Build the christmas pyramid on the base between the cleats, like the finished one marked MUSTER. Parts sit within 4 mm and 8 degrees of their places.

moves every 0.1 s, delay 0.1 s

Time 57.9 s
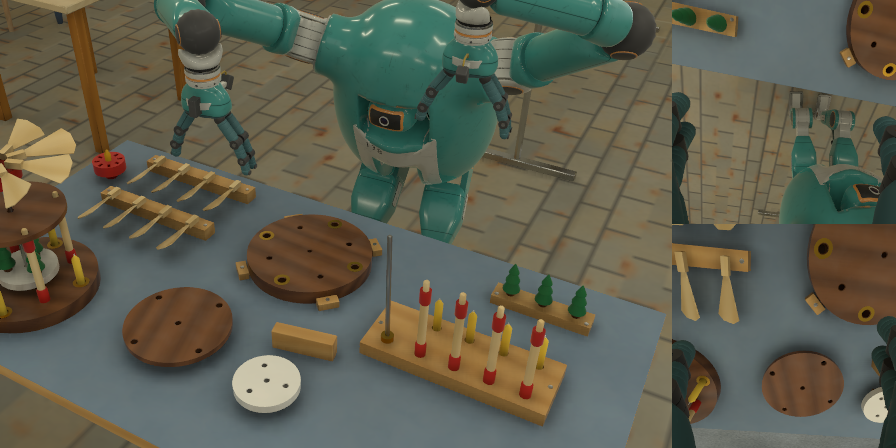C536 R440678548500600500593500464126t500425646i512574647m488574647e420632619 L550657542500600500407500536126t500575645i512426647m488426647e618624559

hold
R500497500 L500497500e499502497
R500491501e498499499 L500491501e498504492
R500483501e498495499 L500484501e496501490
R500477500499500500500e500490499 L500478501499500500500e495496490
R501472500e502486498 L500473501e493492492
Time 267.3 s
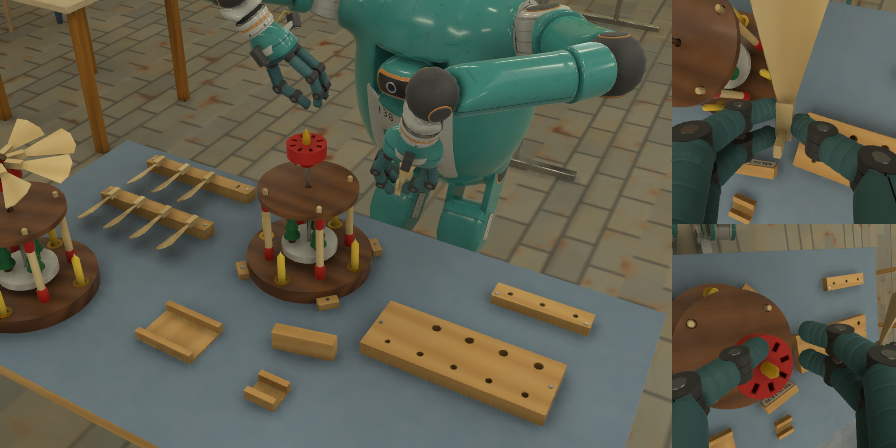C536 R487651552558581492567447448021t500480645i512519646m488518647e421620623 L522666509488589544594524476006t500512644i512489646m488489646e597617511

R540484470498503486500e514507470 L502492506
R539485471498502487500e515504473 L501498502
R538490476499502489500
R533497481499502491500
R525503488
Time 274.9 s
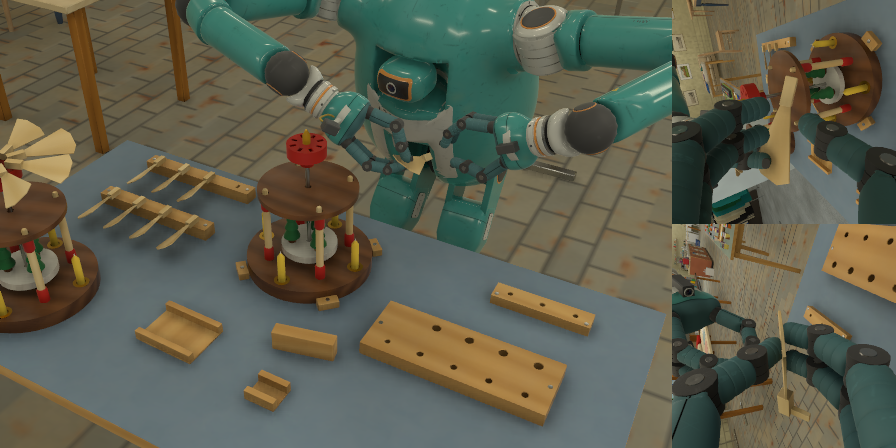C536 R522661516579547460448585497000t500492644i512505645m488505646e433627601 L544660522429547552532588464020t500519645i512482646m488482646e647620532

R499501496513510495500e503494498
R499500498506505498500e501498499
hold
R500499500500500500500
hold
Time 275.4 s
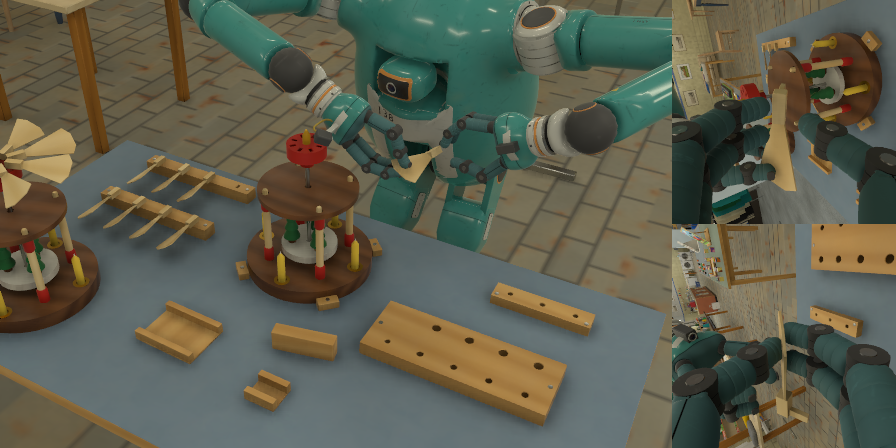C536 R522662514575550457456587524000t500492644i512506646m488505646e434624600 L544660522429547552532588464020t500519645i512482646m488482646e647620532

L499500501
L494501503500501499500
L489502505499502498500
L487504507499501498500
L489506507
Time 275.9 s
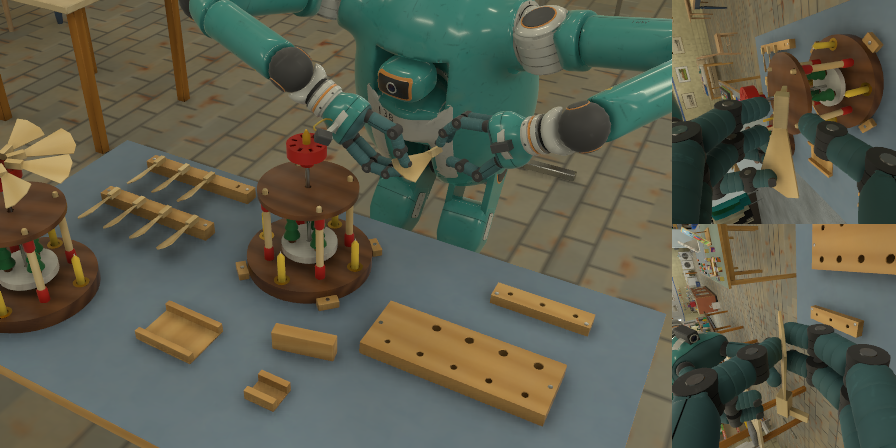C536 R522661514576550457456587524000t500492644i512506646m488505646e434624600 L542661523431549553533587464020t500519645i512482646m488482646e645621530

L492506506
L494505505
hold
L499501501
Lt500496500i500503500m500504500
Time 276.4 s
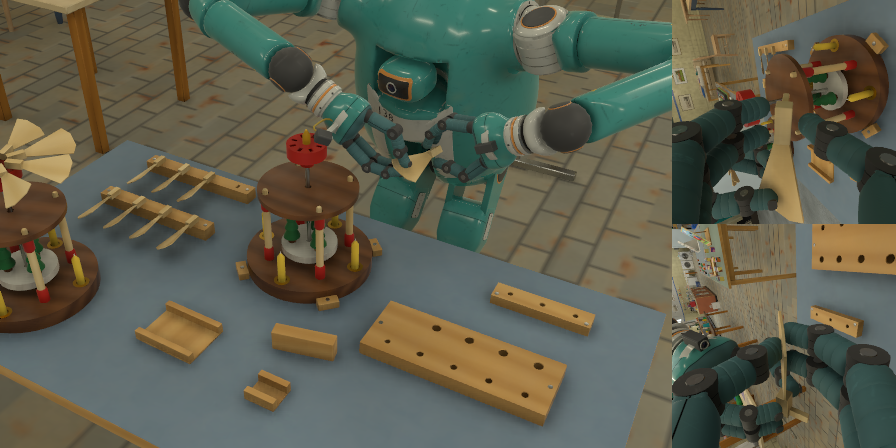C536 R522661514576550457456587524000t500492644i512506646m488505646e434624600 L538663526431549553534587463020t500519645i512482646m488482646e643622529

L500500500t500495500i500504500m500505500
Li500504500
Lt500495500i500504500m500505500
Li500504500
Lt500496498i500503499m500504499
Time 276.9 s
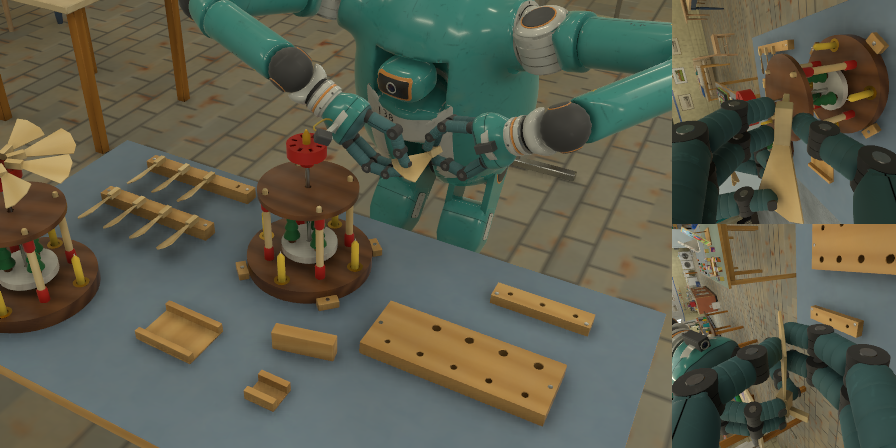C536 R522661514576550457456587524000t500492644i512506646m488505646e434624600 L538663526431549553534587463010t500514646i512486646m488487647e643622529

Lt500487493i500509496m500510495
Lt500480489i500515493m500516492
Lt500482491i500513494m500515493
Lt500480489i500515493m500517492
Lt500479489i500516493
Lm500518492
hold
Rt500516491i500488494m500485492
Rt500506497i500496498m500495498
Rt500499500i500501500m500501500
Rt500498500i500502500m500502500
Rt500497500i500503500m500503500
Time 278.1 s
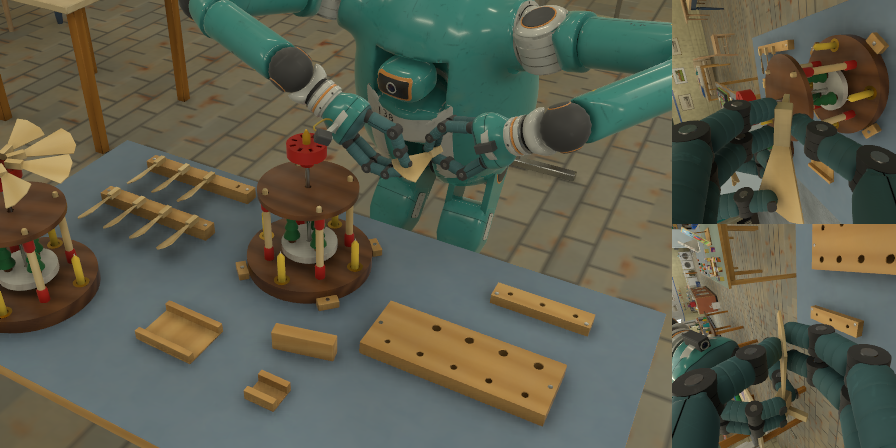C536 R522661514576550457456587524000t500491644i512507646m488507647e434624600 L538663526431549553534587463006t500511644i512488645m488488646e643622529

Rt500496500i500504500m500504500
Rt500490500i500510500m500511500
Rt500492501
hold
Ri500504501
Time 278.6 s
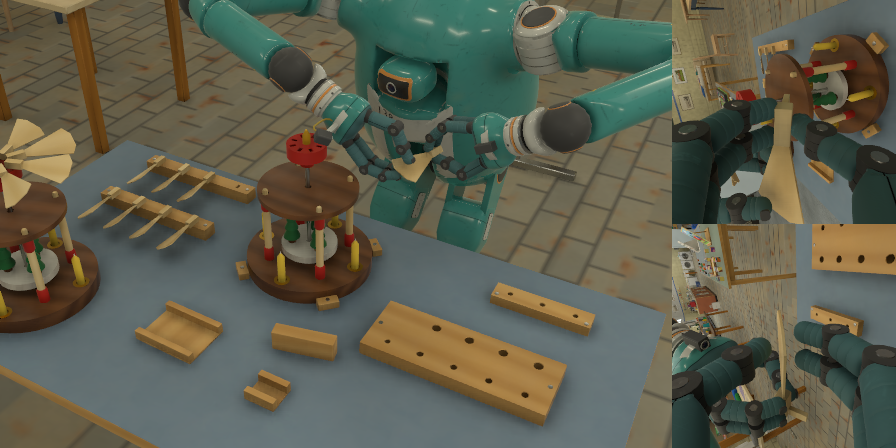C536 R522661514576550457456587524018t500481645i512516646m488517646e434624600 L538663526431549553534587463006t500511644i512488645m488488646e643622529

R499499501
R492495505t500499500m500501500
R484489510
R478485512
R477485513
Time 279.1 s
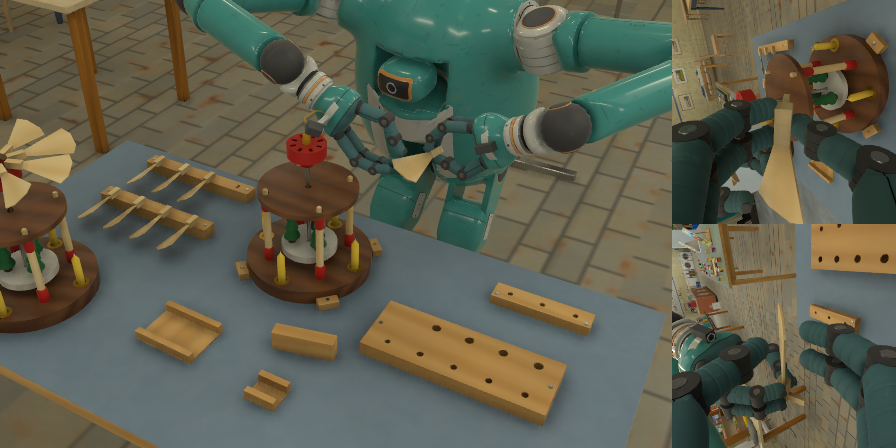C536 R517658517575550457456587524022t500480645i512519647m488519647e432623603 L538663526431549553534587463006t500511644i512488645m488488646e643622529

R481488511
R488492507
R494496503
hold
hold
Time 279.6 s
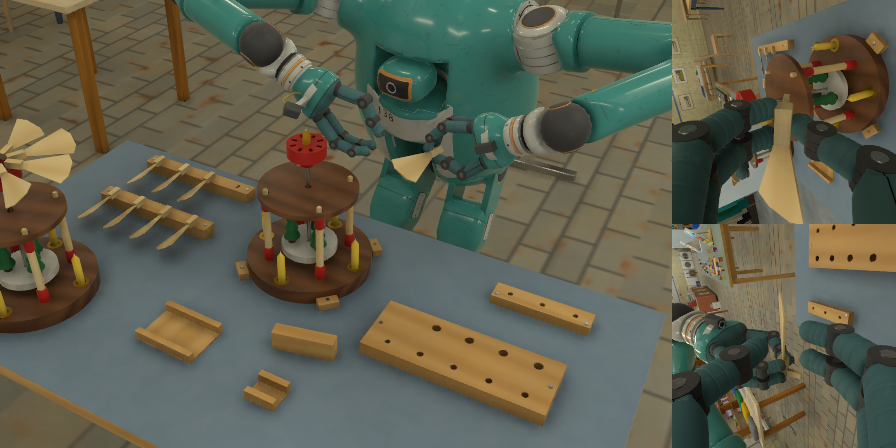C536 R510653521576550457456587524022t500480645i512519647m488519647e427622610 L538663526431549553534587463006t500511644i512488645m488488646e643622529

hold
R487496505496493502500
R473491509492485504500
R460488513488478506500
R454487516486474508500
R452490519484471509500
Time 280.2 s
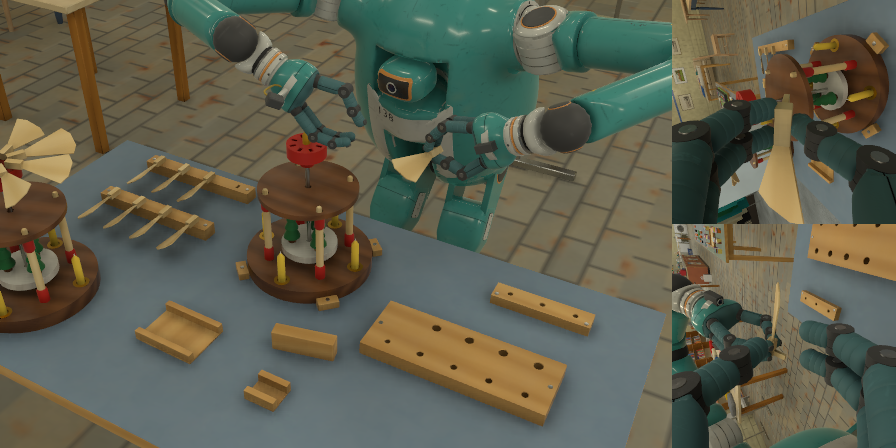C536 R499650525580550468448586505022t500480645i512519647m488519647e424628613 L538663526431549553534587463006t500511644i512488645m488488646e643622529

R452494523483469509500 L498498500499502499500
R456504527483468510500 L488491499493509498500
R460513531483468510500 L476482499486517496500
R467522533484469509500 L464475500479525494500
R472528535484470509500 L456471502474531493500e424485467
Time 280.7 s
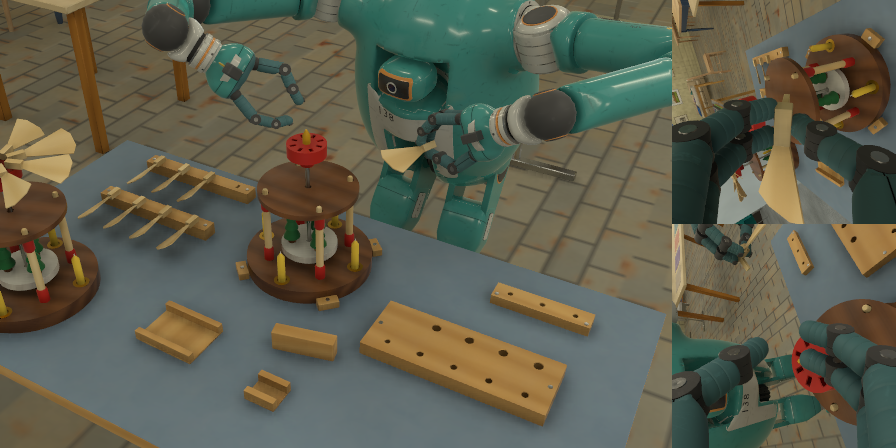C536 R474650539581559497448569448022t500480645i512519647m488519647e423633614 L533660526440557556530581450006t500511644i512488645m488488646e636623523

R474531536484471509500e492505515 L451474508474532493500
R476531536484471509500e492501518 L449480515475529493500
R477531536485471509500 L448488521477526494500
R477531536485472509500 L450495524480524495500
R476532536485472509500 L451500526482522495500
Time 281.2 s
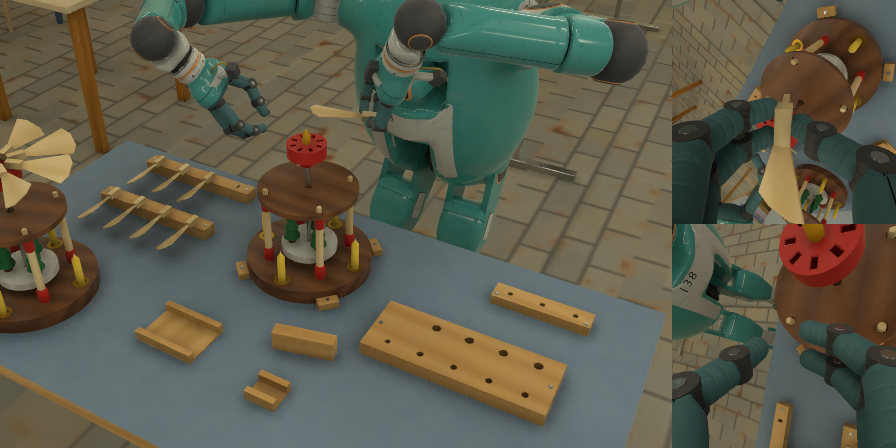C536 R460666559565574518480540411022t500480645i512519647m488519647e419636622 L507648531479587544498545411006t500511644i512488645m488488646e592612513

R476530536484472509500 L450500528482521495500
R476530537484471509500 L451500528482521496500i500517492m500519491
R476530537485472509500e492500538 L455503526483520496500
R477531537485472508500e493497543 L466512520487515497500
R477531537485472508500 L478521513492510498500
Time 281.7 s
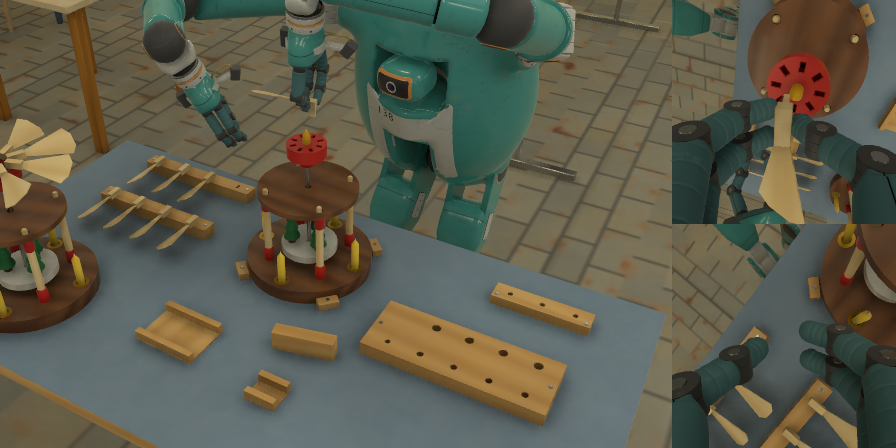C536 R445684580540589522526512404022t500480645i512519647m488519647e413639641 L481648544501599516463515409006t500511644i512488645m488489646e553604527

R477530536485472509500 L490523506
R476529536484472509500 L497518502499501501500
R476531538485472508500 L500511500
R477532537485473508500 L500503500500500500500
R481533530488478507500
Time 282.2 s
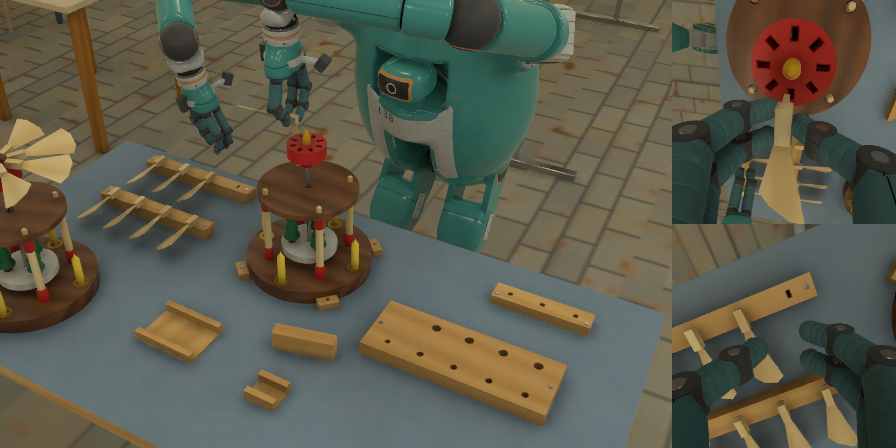C536 R432701600516598509571495430022t500480645i512519647m488519647e414634668 L475658547504600508455509411006t500511644i512488645m488489646e546608530

R487533520492484505500
R493528510496491502500
R497520503
R499511500
hold
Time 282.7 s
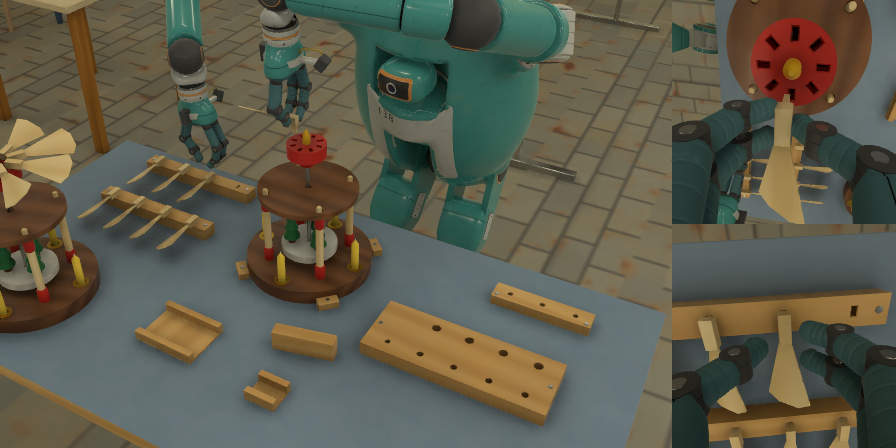C536 R426717609508600499587493451022t500480645i512519647m488519647e417630679 L475658547504600508455509411006t500511644i512488645m488489646e546608530

hold
hold
L500505499
L499509498500499501500
L499509498
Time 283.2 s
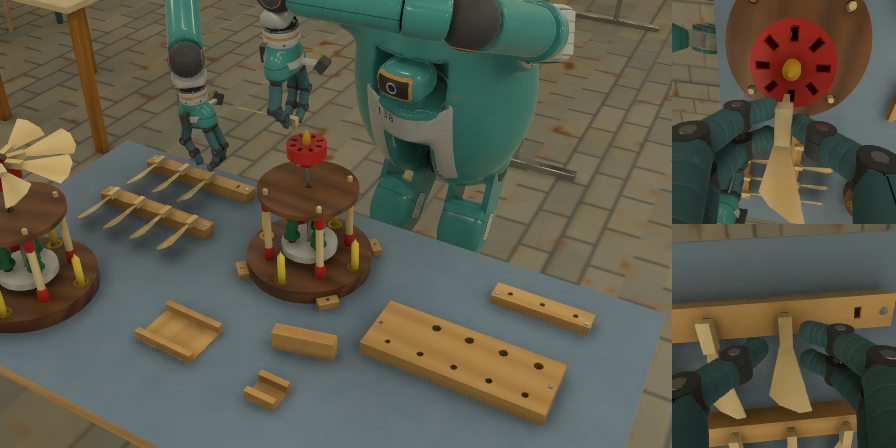C536 R426718609508600499587493451022t500480645i512519647m488519647e417631679 L475659547504600508455509411006t500511644i512488645m488489646e546608530

L500508499
L500508500
L500509500
L500509500
L500509500
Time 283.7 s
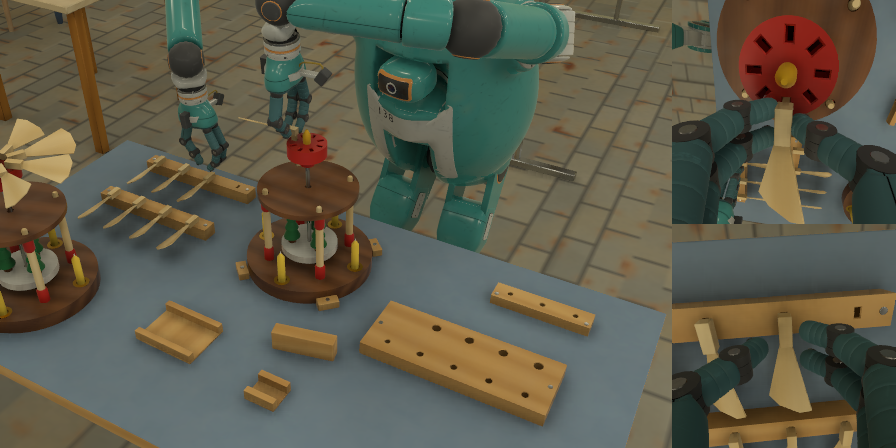C536 R426718609508600499587493451022t500480645i512519647m488519647e417631679 L475664547504600508455509411006t500511644i512488645m488489646e546611529

hold
L500502500
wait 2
Lt500482491i500515493m500517491
Lt500492497i500507498m500508497
Lt500501500i500499500m500499500
Lt500502500i500498500m500498500
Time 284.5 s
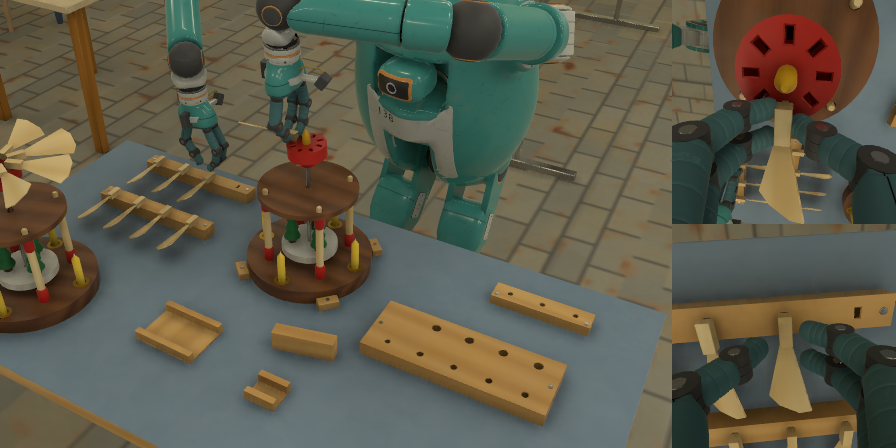C536 R426718609508600499587493451022t500480645i512519647m488519647e417631679 L475666547503600508455509411006t500512644i512488645m488488646e546612528

Lt500503500i500498500m500498500
Lt500502500
hold
L500496500t500502501
L499489499
L497489495
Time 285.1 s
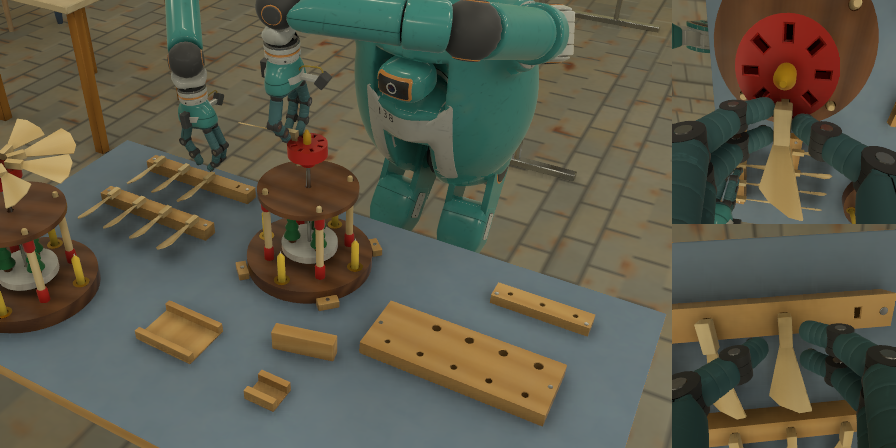C536 R426718609508600499587493451022t500480645i512519647m488519647e417631679 L475664547503600508455509411012t500514644i512485646m488485646e546611529

L494495490t500501500i500499500m500499500
L495502490t500502500m500498500
L498506495t500502501i500498500
L499497498t500502501
L500482499i500498501
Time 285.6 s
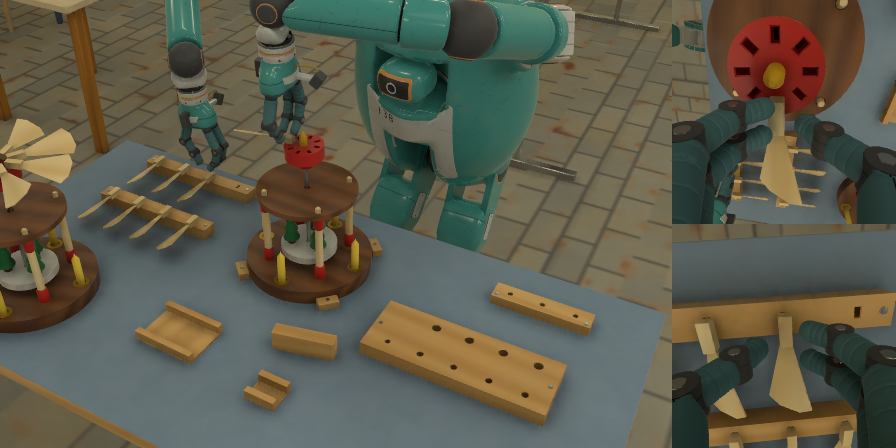C536 R426718609508600499587493451022t500480645i512519647m488519647e417631679 L473663543504600508455509411015t500517645i512485645m488484646e545611530

L513476496
L532479491
R501500500 L545486486
L549491485t500501500e547489480
L550497485e547493482
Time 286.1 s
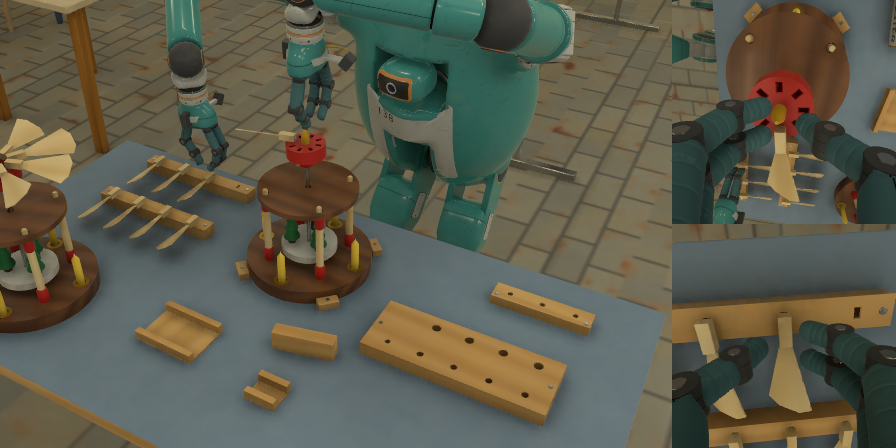C536 R426718609508600499587493451022t500480645i512519647m488519647e417631679 L488653539503600508455509411017t500517645i512483646m488484646e556606525

L549501485
L549508485500500499500
L548510485
L548513485
L547514485
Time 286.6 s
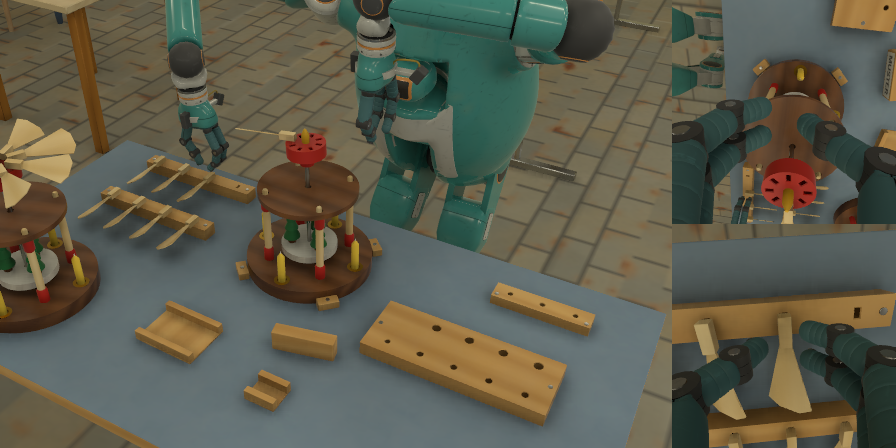C536 R426718609508600499587493451022t500480645i512519647m488519647e417631679 L515656531503600508455508411017t500518645i512483646m488484646e583606516

L547514485
L547514485
L547514485
L547514486e549507510
L548513486e549506514
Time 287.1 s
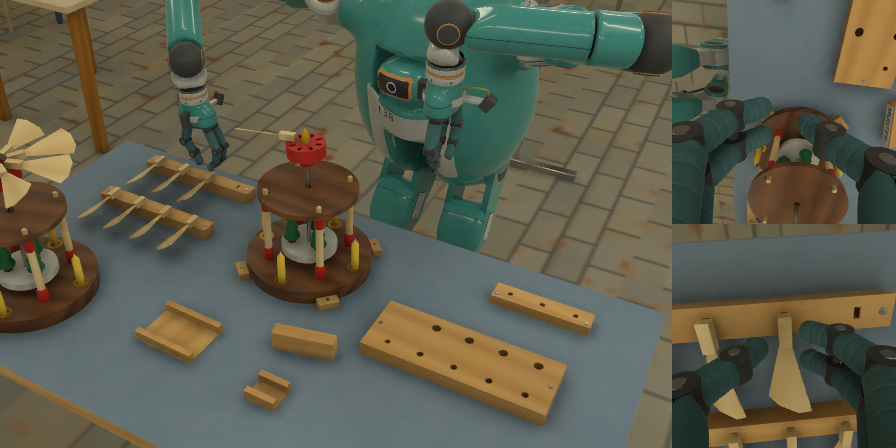C536 R426718609508600499587493451022t500480645i512519647m488519647e417631679 L541664522503600508455508411018t500518645i512483646m488484646e610611515

L547513485e545505517
L543512486
L538512488
L530509491
L521506493
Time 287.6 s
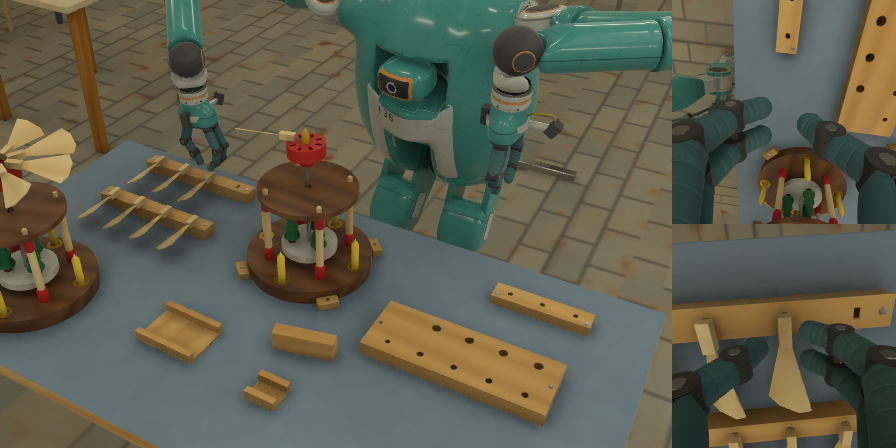C536 R426718609508600499587493451022t500480645i512519647m488519647e417631679 L565671515503600508455509411018t500518645i512483646m488484646e634614524

L511503496
hold
L500500500
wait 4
L499500500
hold
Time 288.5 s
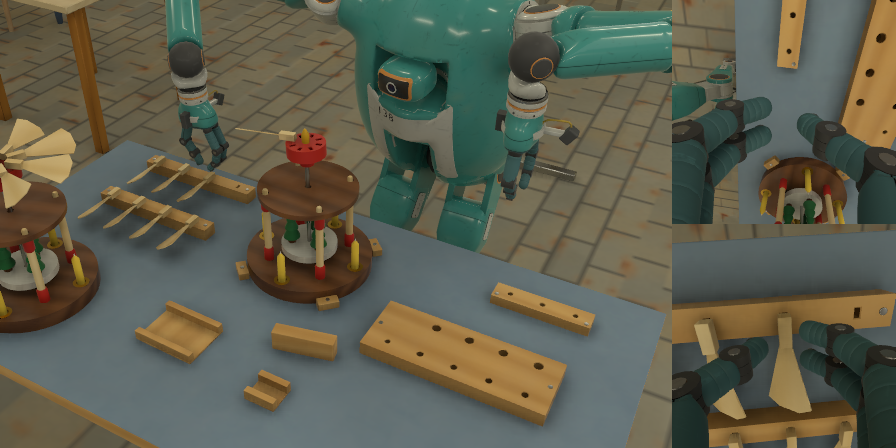C536 R426718609508600499587493451022t500480645i512519647m488519647e417631679 L569672514504600508455509411018t500518645i512483646m488484646e639615527

hold
R500509499
R501518498
R501519499
R500515500
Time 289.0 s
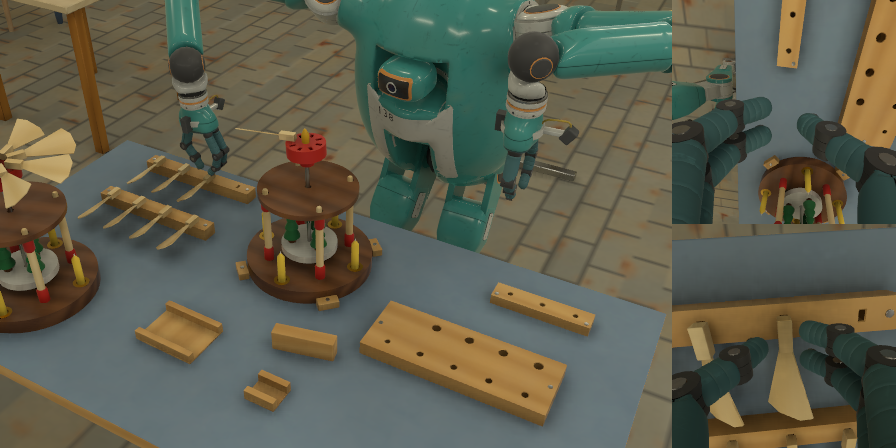C536 R426722609508600499587493451022t500480645i512519647m488519647e416633678 L569672514504600508455509411018t500518645i512483646m488484646e638615527

R500508500
hold
hold
Rt500503500i500495500m500496500
Rt500504500m500495500
Rt500504500i500494500
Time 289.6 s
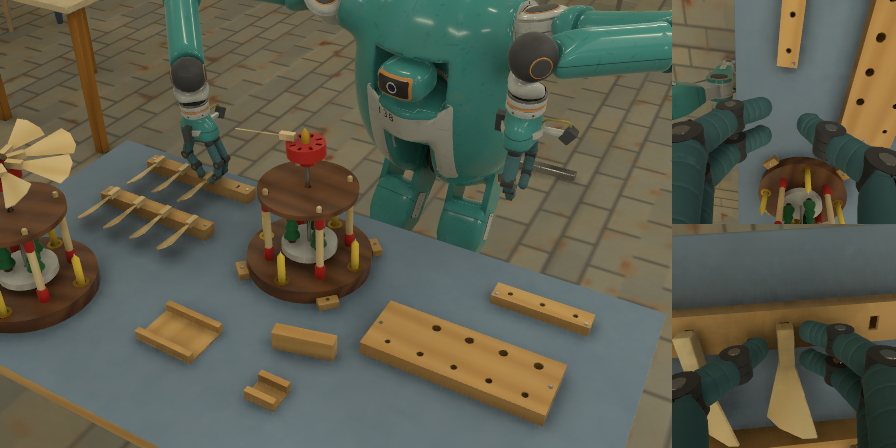C536 R426726609508600499587493451021t500480645i512518647m488518647e416636677 L569672514504600508455509411018t500518645i512483646m488484646e638615527

Rt500504500m500496500
Rt500502499i500497499m500498499
Rt500509496i500492496m500493497
Rt500516493i500486494m500487495
Rt500517492i500485493m500486494
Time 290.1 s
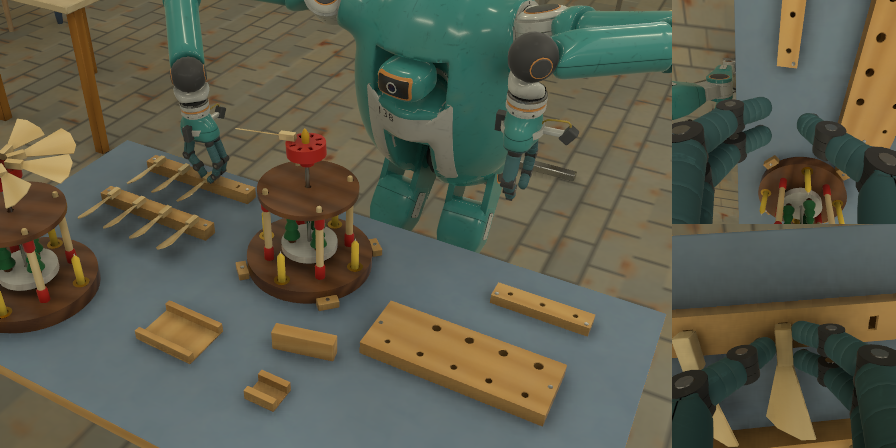C536 R426726609508600499587493451010t500486644i512513646m488513646e416636677 L569672514504600508455509411018t500518645i512483646m488484646e639615527

Rt500518491i500484493m500485494
Rt500517492m500486494
hold
Rt500512495i500488496m500489496
Rt500504498i500496499m500496499
Rt500499500i500501500m500501500
Rt500498500i500502500m500502500
hold
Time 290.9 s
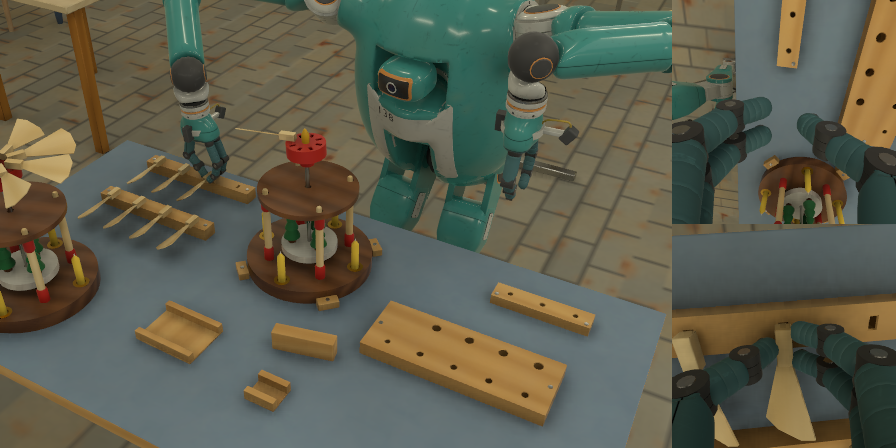C536 R426726609508600499587493451009t500487644i512513646m488513646e416636677 L569672514504600508455509411018t500518645i512483646m488484646e639615527

hold
Ri500500499
hold
R500501500t500501501i500498500m500498500
Rt500505498i500494498m500495498
Rt500514494i500487496m500488496
Rt500520489i500483492m500483492
Rt500518490i500484493m500485493
Rt500518491m500485494
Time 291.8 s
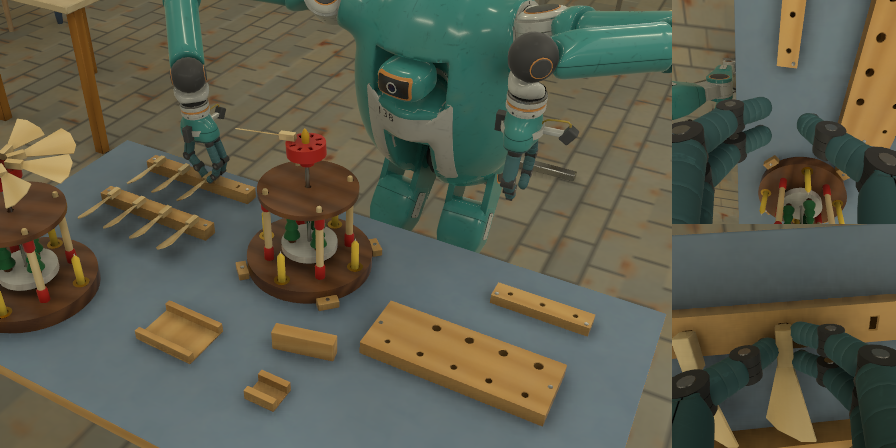C536 R426726609508600499587493451007t500488643i512512646m488512645e416636677 L569672514504600508455509411018t500518645i512483646m488484646e638615527

Rt500517492i500485494m500486494
hold
hold
R500488500t500516492
R501475499499498500500t500515493i500486494m500486495
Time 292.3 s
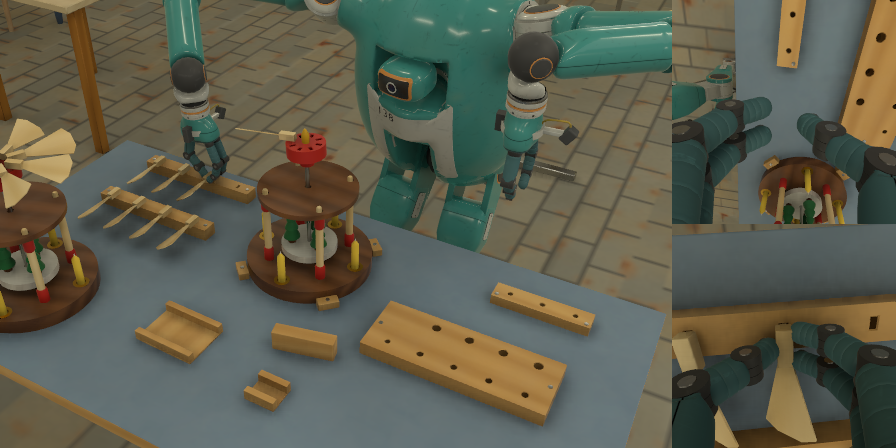C536 R426726609508600499587493451006t500489643i512512646m488512645e416636677 L569672514504600508455509411018t500518645i512483646m488484646e638615527

R508466495499490500500m500487495
R518463490499481500500
R525460486499474500500t500514494i500487495m500488495
R528458484499469500500i500488495
R530458483499468500500t500513494m500489495
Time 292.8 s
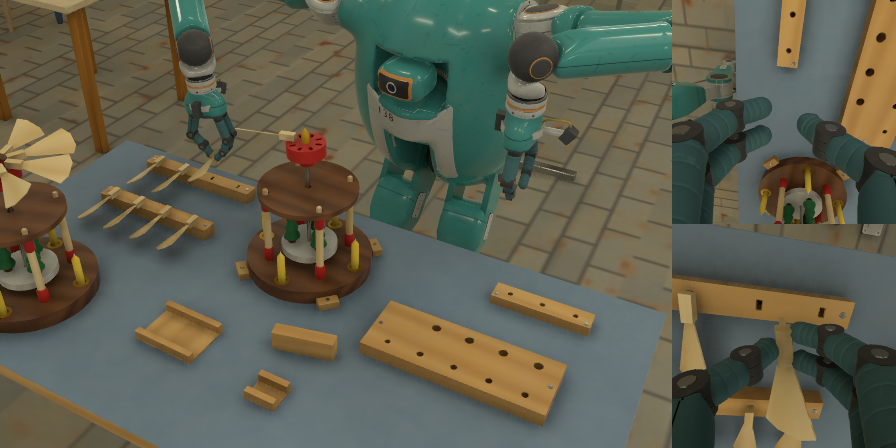C536 R433708605507600499597493475007t500488644i512512646m488512646e417630677 L569672514504600508455509411018t500518645i512483646m488484646e638615527

R531457483499467500500i500489496m500490496
R531456484499467500500t500512495
R530456484499467499500t500511495i500490496
R530458483499468499500m500491496
R530458483499468499500m500491497
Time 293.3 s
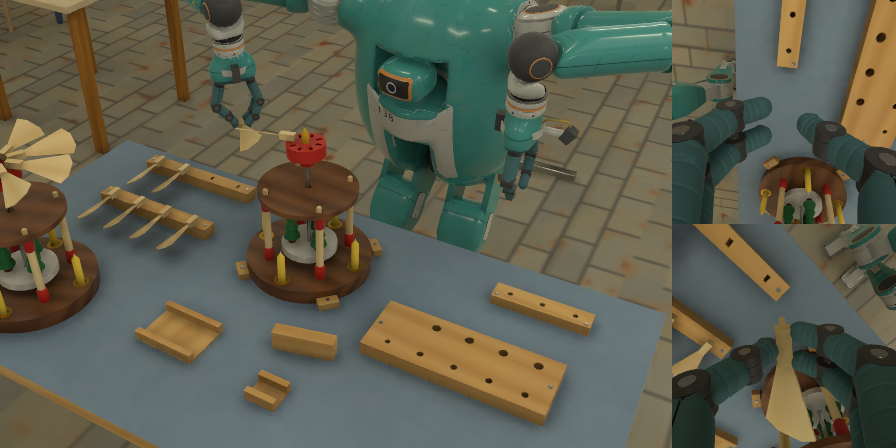C536 R449684596507600501593493537007t500488644i512512646m488512646e413632663 L569672514504600508455509411018t500518645i512483646m488484646e638615527

R530458482499469499500t500510496i500491496m500492497e501496452
R530459480499470499500e506484452
R530463474499474499500e511475452
R530468468499479499500e515469455
R529476461500486499500e519474453
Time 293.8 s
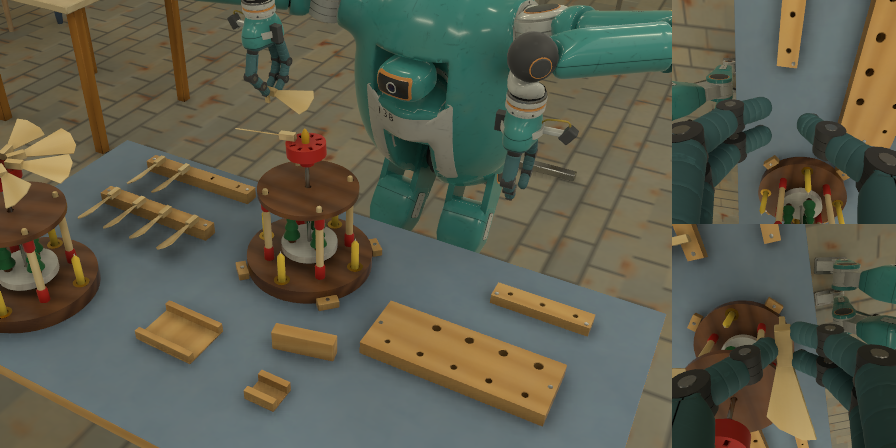C536 R465661585506600503557494582007t500488644i512512646m488512646e415626637 L569672514504600508455509411018t500518645i512483646m488484646e638615527

R527482456500492500500e522478454
R525487453499496500500t500509496i500492497m500492497e525481457
R524491452e528487457
R523492452e529491460
R523495452e532487464
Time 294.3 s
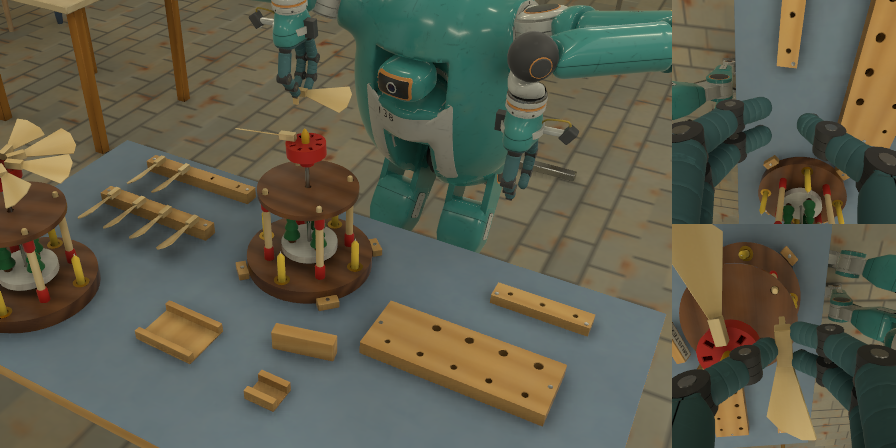C536 R480651561506600504544493590007t500488644i512512646m488512646e428614612 L569672514504600508455509411018t500518645i512483646m488484646e638615527

R519502459e527490473
R514511470
R507517483
R502517494
R500511500
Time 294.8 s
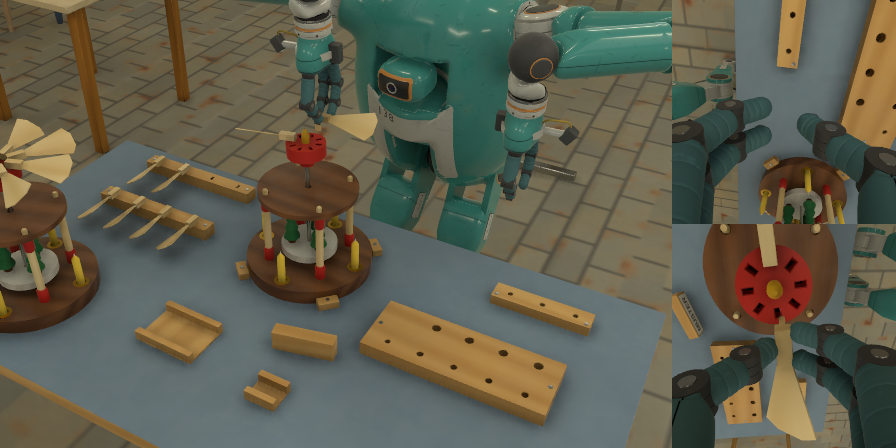C536 R489654542506600504544493590007t500488644i512512646m488512646e441612597 L569672514504600508455509411018t500518645i512483646m488484646e638615527

hold
hold
R500503501498497501500
R500507501496495501500
R500509501497496501500
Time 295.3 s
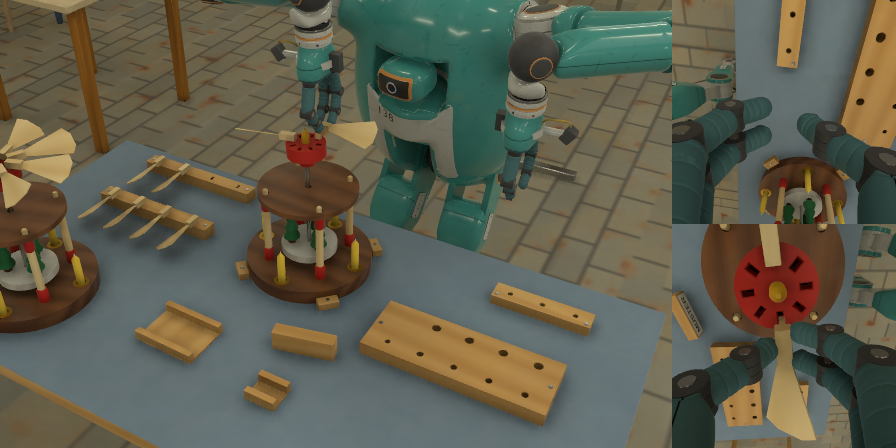C536 R490658542506600503543495590007t500488644i512512646m488512646e440614597 L569672514504600508455509411018t500518645i512483646m488484646e639615527

R501509500
R501511499
R500512500500501500500
R499510499500506500500
R499506497500510500500
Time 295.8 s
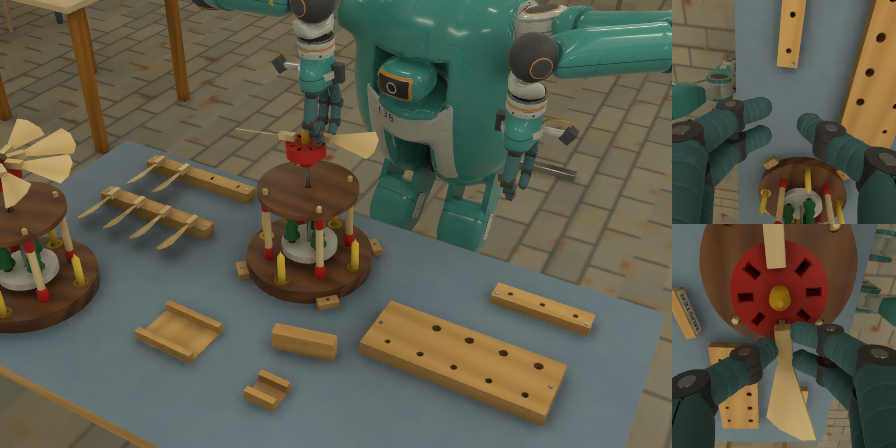C536 R490663542505600500540498592007t500488644i512512646m488512646e438617597 L569672514504600508455509411018t500518645i512483646m488484646e639615527

R500503497500508500500
R500501499500504500500e500498501
Re500495502
hold
hold
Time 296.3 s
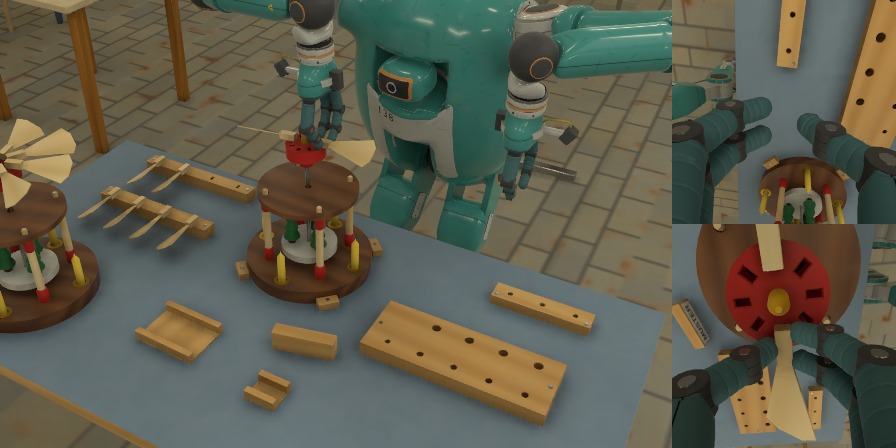C536 R489665541505600500550498587007t500488644i512512646m488512646e438617598 L569672514504600508455509411018t500518645i512483646m488484646e639615527

hold
Rt500504499i500496499m500496499
Rt500501500i500499500m500499500
Rt500499500i500501500m500501500
Rt500497500i500503500m500503500
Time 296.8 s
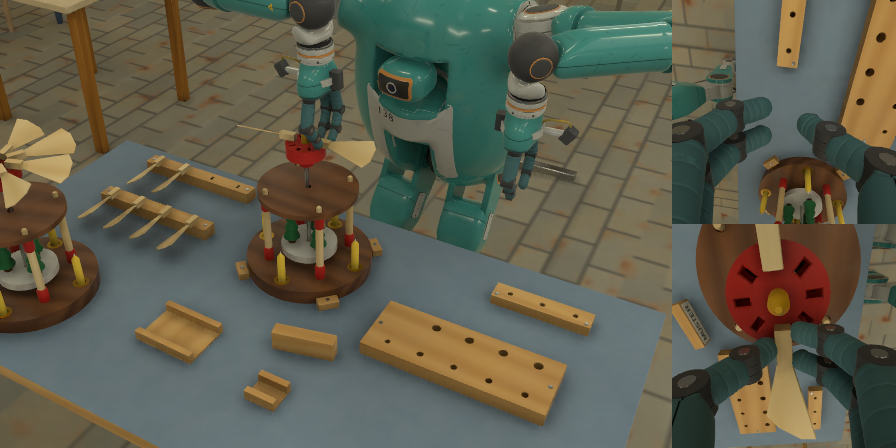C536 R489665541505600500550498587009t500487645i512512646m488513646e438616598 L569672514504600508455509411018t500518645i512483646m488484646e638615527

hold
hold
Rt500498500i500503500m500502500
Rt500498500m500502500
R499492500t500498500m500502500
